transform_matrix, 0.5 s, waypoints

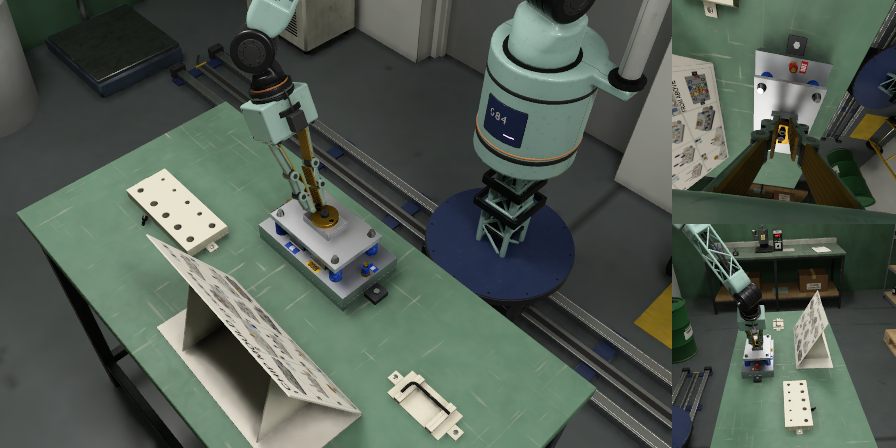R 760 -43 149, -1 42 -91, -100 -3 0, 18. Base. Camera 1390 741 1198, -44 -50 -75, -74 67 -1
matrix: 0.032 -0.999 -0.011 0.760 -0.909 -0.033 0.416 -0.043 -0.416 -0.004 -0.909 0.149; gripper: 0.018
base: 0.000 0.000 0.000

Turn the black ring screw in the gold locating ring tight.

matrix: 0.543 -0.835 -0.085 0.766 -0.825 -0.550 0.129 -0.036 -0.154 0.000 -0.988 0.152
